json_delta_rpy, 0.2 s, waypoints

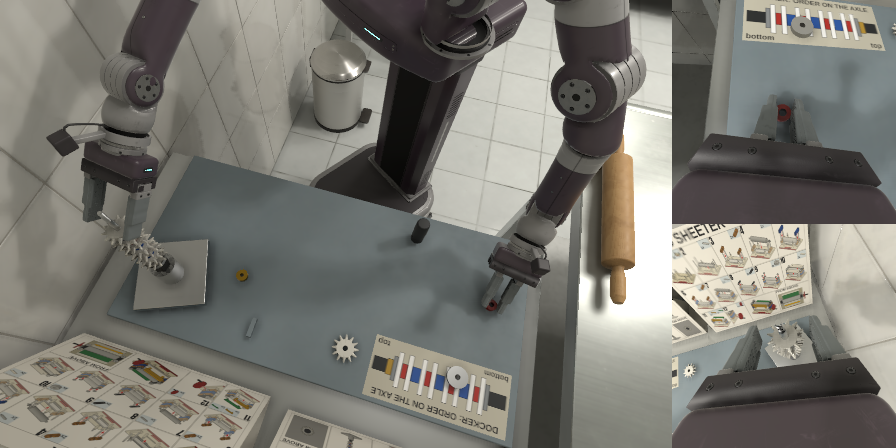R 713 107 285, 65 35 -67, 47 -88 1, 67. L 204 581 36, 67 33 -67, 44 -90 0, 22. Base. Camera 593 533 849, -26 -33 -91, -80 61 1

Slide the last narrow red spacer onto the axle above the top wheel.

{"right": {"position": {"x": -56.0, "y": -31.1, "z": 15.0}, "rotation": {"roll": 0.4, "pitch": -0.1, "yaw": 0.0}}, "left": {"position": {"x": 27.7, "y": -18.3, "z": 55.7}, "rotation": {"roll": 0.2, "pitch": 0.1, "yaw": -0.1}, "grip": 0.20}, "base": {"forward": 0.2, "left": 0.8, "turn_left": 0.0}}
